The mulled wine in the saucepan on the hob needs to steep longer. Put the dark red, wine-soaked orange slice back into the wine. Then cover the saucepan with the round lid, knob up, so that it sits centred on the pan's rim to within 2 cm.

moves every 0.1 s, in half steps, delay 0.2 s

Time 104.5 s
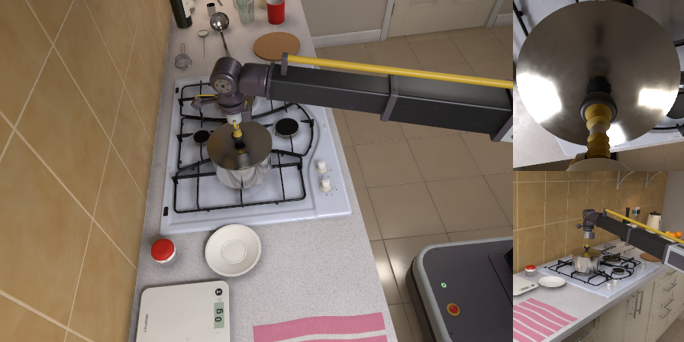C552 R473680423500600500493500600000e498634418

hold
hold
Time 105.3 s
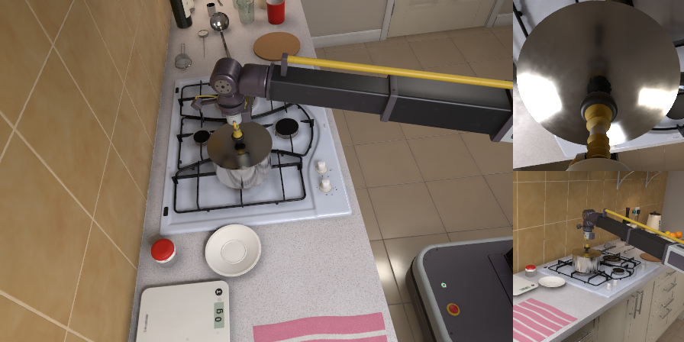C552 R473679423500600500493500600040e498633418

R521410501
R531412503
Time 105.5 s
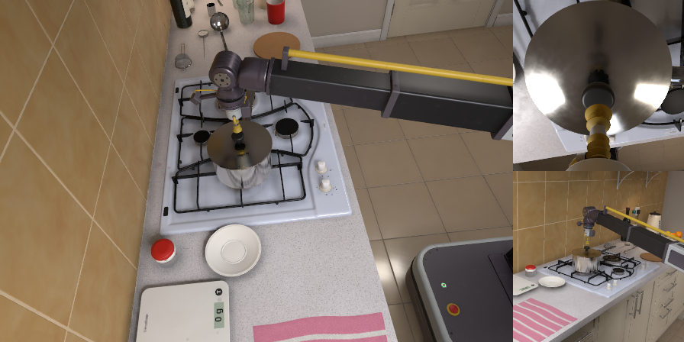C552 R474671423500600500493500600040e499626418

R534428502
R527454502
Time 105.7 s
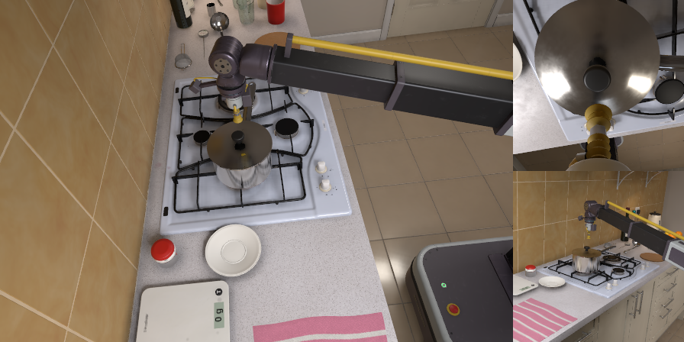C552 R477662423500600500493500600040e501618418

R515480502
hold
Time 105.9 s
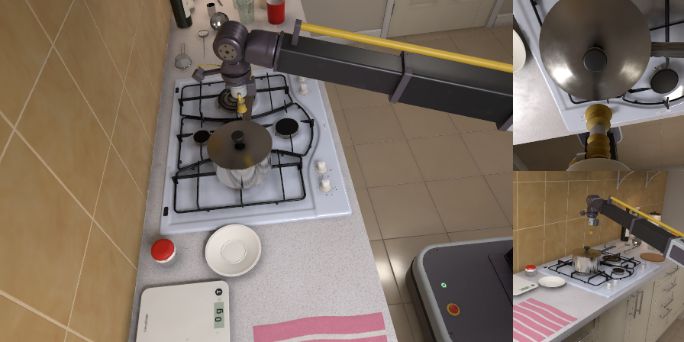C552 R480657423500600500493500600040e504614419

R500498500
hold
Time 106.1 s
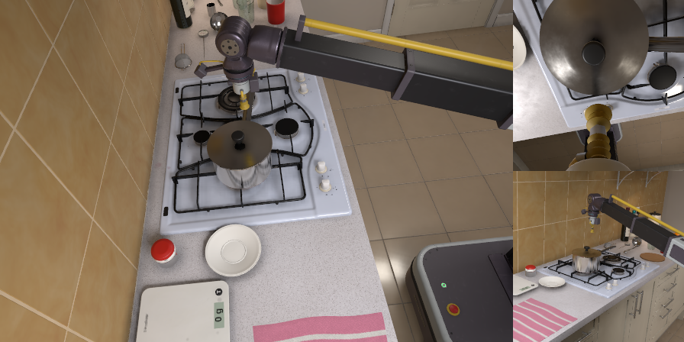C552 R481656423500600500493500600040e505613419

hold
hold
